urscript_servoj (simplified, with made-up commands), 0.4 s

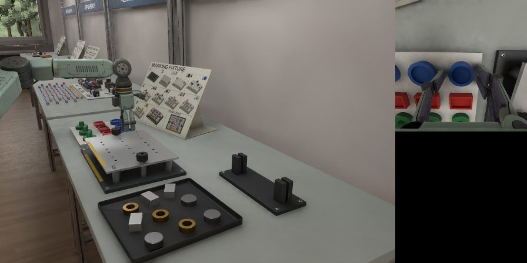R joints -62 108 93 87 72 88 -14, 761 170 897, 0 0 -100, -17 -99 0, 68. Torso joints 614. Base. Camera 179 -1015 1305, 59 74 -31, 78 -63 0
servoj([-1.0839, 1.8877, 1.6210, 1.5164, 1.2503, 1.5371, -0.2487])
rq_move(110)
set_torso([0.614])
set_base([0.000, 0.000, 0.0000])

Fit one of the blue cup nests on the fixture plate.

servoj([-1.0825, 1.8874, 1.6215, 1.5139, 1.2503, 1.5379, -0.2477])
rq_move(165)
